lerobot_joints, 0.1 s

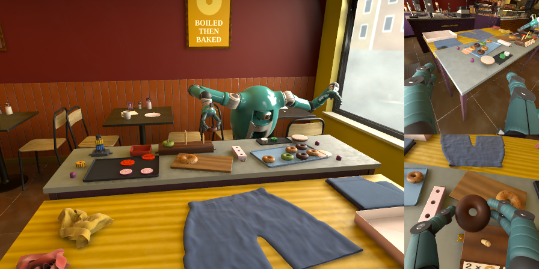R joints 96 115 -66 99 -81 42 -85, 597 -510 1023, 75 3 -66, 12 -99 9, 58, tips 0 -37 146, 12 37 147, -12 40 147. L joints -11 60 82 118 -51 75 -120, 341 435 1089, 72 -61 -32, -64 -77 1, 126, tips 0 75 145, 12 -74 147, -12 -74 147. Torso joints 371. Base. Camera 2092 -844 1514, -93 17 -33, 18 98 0
{"right_j1.pos": 95.7, "right_j2.pos": 114.6, "right_j3.pos": -65.8, "right_j4.pos": 98.6, "right_j5.pos": -80.6, "right_j6.pos": 42.3, "right_j7.pos": -85.2, "right_grip.pos": 46, "right_thumb_x.pos": 0.0, "right_thumb_y.pos": -36.7, "right_thumb_z.pos": 146.1, "right_index_x.pos": 11.5, "right_index_y.pos": 36.9, "right_index_z.pos": 146.8, "right_middle_x.pos": -11.5, "right_middle_y.pos": 40.0, "right_middle_z.pos": 146.9, "left_j1.pos": -11.1, "left_j2.pos": 59.5, "left_j3.pos": 81.9, "left_j4.pos": 118.1, "left_j5.pos": -50.7, "left_j6.pos": 75.1, "left_j7.pos": -120.3, "left_grip.pos": 100, "left_thumb_x.pos": 0.0, "left_thumb_y.pos": 75.1, "left_thumb_z.pos": 145.4, "left_index_x.pos": 11.5, "left_index_y.pos": -74.1, "left_index_z.pos": 146.5, "left_middle_x.pos": -11.5, "left_middle_y.pos": -74.1, "left_middle_z.pos": 146.5, "t1.pos": 371.2, "forward.pos": 0.0, "left.pos": 0.0, "turn_left.pos": 0.0}

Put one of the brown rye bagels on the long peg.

{"right_j1.pos": 100.0, "right_j2.pos": 116.9, "right_j3.pos": -71.4, "right_j4.pos": 91.8, "right_j5.pos": -72.1, "right_j6.pos": 43.2, "right_j7.pos": -97.4, "right_grip.pos": 44, "right_thumb_x.pos": 0.0, "right_thumb_y.pos": -34.5, "right_thumb_z.pos": 145.7, "right_index_x.pos": 11.5, "right_index_y.pos": 37.2, "right_index_z.pos": 146.8, "right_middle_x.pos": -11.5, "right_middle_y.pos": 37.9, "right_middle_z.pos": 146.9, "left_j1.pos": -11.1, "left_j2.pos": 59.7, "left_j3.pos": 82.2, "left_j4.pos": 118.1, "left_j5.pos": -50.6, "left_j6.pos": 75.1, "left_j7.pos": -120.1, "left_grip.pos": 100, "left_thumb_x.pos": 0.0, "left_thumb_y.pos": 75.2, "left_thumb_z.pos": 145.4, "left_index_x.pos": 11.5, "left_index_y.pos": -74.1, "left_index_z.pos": 146.5, "left_middle_x.pos": -11.5, "left_middle_y.pos": -74.1, "left_middle_z.pos": 146.5, "t1.pos": 369.6, "forward.pos": 0.1, "left.pos": 0.0, "turn_left.pos": 0.0}
